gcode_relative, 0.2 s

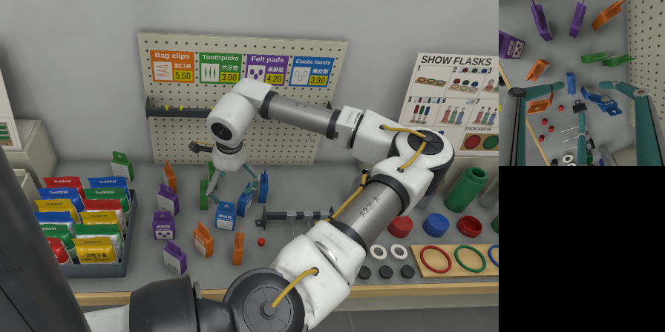R 492 -265 157, 20 -8 -98, 62 -77 18, 81, tips 0 -47 199, 41 23 200, -40 23 199. Base. Camera -147 -108 925, 66 -21 -72, -22 -97 9

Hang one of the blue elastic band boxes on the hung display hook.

G91 G1 X-9.4 Y3.9 Z2.1 A-7.0 B-5.7 C11.6 S81.5
